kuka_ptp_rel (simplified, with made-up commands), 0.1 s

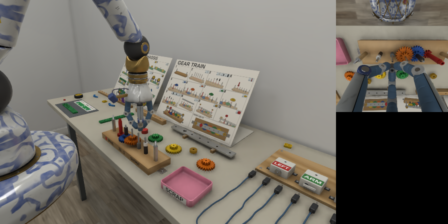R joints 19 21 19 123 -11 37 -51, 431 -13 109, 0 0 -100, 51 86 0, 9, tips 0 -12 145, 11 6 145, -11 6 145. Torso joints 536. Base. Camera 65 -557 415, 62 69 -37, 74 -67 1

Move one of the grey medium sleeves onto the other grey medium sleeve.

PTP_REL {A1 0.04, A2 -0.17, A3 -0.01, A4 0.53, A5 0.00, A6 -0.37, A7 0.00}
GRIP(0.0)
